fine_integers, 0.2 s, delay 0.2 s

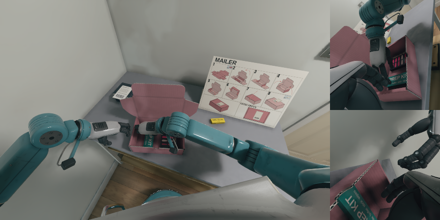R 419 10 69, 39 1 -92, 26 96 12, 54, tips 16 11 124, 21 81 126, 4 80 125. L 379 130 129, 11 -5 -99, -34 93 -9, 60, tips 15 -9 124, 21 -84 125, 4 -84 125. Base. Camera 134 -15 580, 61 -12 -78, -19 -98 0
41885,951,6924,3914,27136,970,5383,1567,1141,12438,2091,8057,12571,408,7990,12520,37919,13023,12858,-5396,29874,-1061,5994,1466,-911,12431,2106,-8420,12535,435,-8390,12500,0,0,0

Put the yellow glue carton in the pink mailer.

40542,-5846,11079,3612,27562,761,9043,1509,-775,12447,2095,10087,12582,404,10134,12527,37921,13021,12856,-5397,29875,-1058,6020,1468,-897,12430,2103,-8440,12536,438,-8408,12503,6,9,1
